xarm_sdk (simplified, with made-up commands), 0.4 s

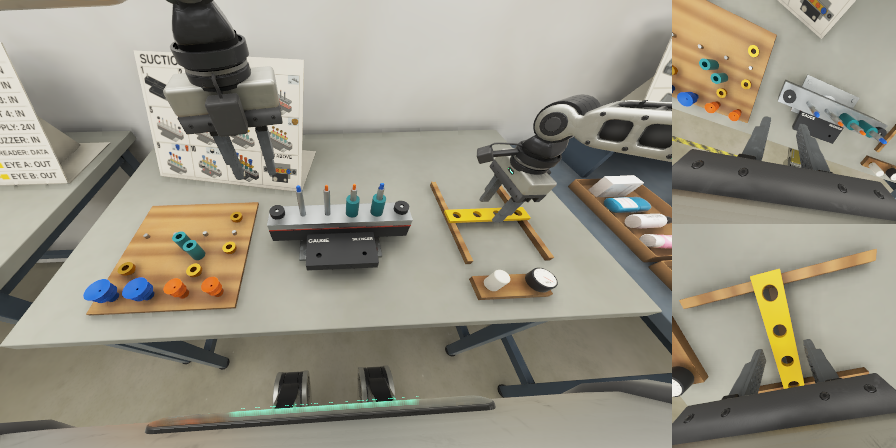R 447 -387 38, 0 0 -100, 100 0 0, 54. L 396 104 212, 0 -1 -100, 16 -99 1, 37. Base. Head -3 52. Camera 115 -4 425, 61 -3 -79, -5 -100 0
right.set_servo_cartesian([447.2, -387.1, 38.1, 179.8, -0.2, 89.9])
right.set_gripper_position(415)
left.set_servo_cartesian([395.6, 104.4, 211.7, 179.6, -0.1, 9.2])
left.set_gripper_position(287)
base.move(0.0, 0.0, 0.0)
head.move(-3.0, 52.1)

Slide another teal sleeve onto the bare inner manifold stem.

right.set_servo_cartesian([447.2, -387.3, 38.0, 179.8, -0.2, 89.9])
left.set_servo_cartesian([385.6, 197.3, 180.0, 179.8, -0.3, 14.8])
base.move(-0.1, 0.0, 0.0)
head.move(-3.0, 52.0)
